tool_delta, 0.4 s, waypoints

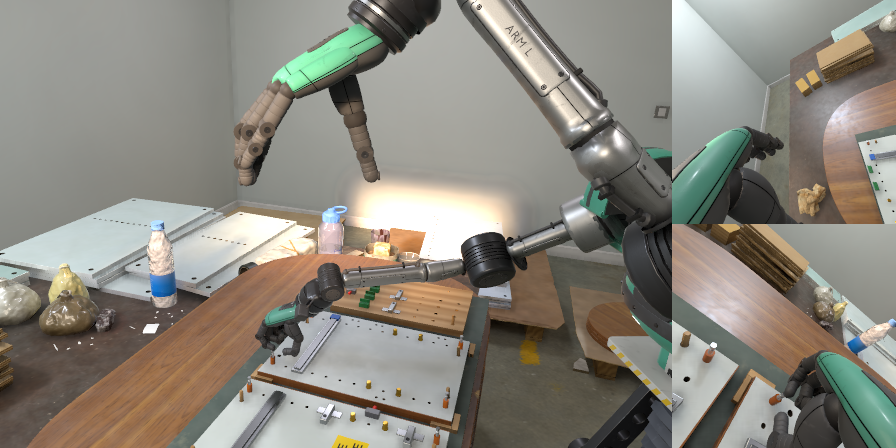R -112 649 965, -4 100 0, -94 -4 35, 8, tips 17 29 106, 18 62 104, 7 43 74, -10 40 66, -21 40 59. L -21 115 485, 0 100 0, 100 0 4, 96, tips 15 12 123, 21 -106 124, 4 -106 125, -13 -107 122, -28 -104 102. Base. Camera 884, 1 33 94, 100 -2 0

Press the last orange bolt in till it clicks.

R497498506504498500505t500500500i497510510m500500500r500500499l499500500 L502496501500500500500 B500500500
